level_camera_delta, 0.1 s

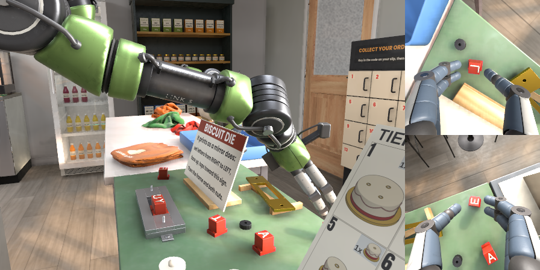R 219 242 531, 56 83 0, 2 -1 -100, 41, tips 0 -30 145, 12 29 147, -12 29 147. L 74 269 904, 1 98 19, 74 12 -66, 42, tips 0 30 145, 12 -29 147, -12 -29 147. Base. Camera 328, 0 21 98, 100 2 0

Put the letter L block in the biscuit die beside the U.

R514514499501522495499t500500500i500500500m500500500 L500500500500500500501t500500500i500500500m500500500 B500500500
